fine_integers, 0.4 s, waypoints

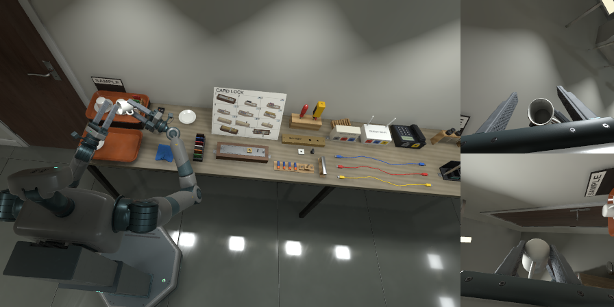R 644 -23 333, 31 87 37, -6 41 -91, 57. L 599 40 380, 83 -37 41, -54 -71 45, 94. Base. Camera -195 -528 1427, 49 -2 -87, 7 -100 6
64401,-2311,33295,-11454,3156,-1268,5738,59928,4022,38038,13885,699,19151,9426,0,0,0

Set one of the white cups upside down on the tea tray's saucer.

63798,4014,28319,-13318,-1652,-3148,4740,68379,13915,39281,17961,-120,18440,9426,5,-3,1
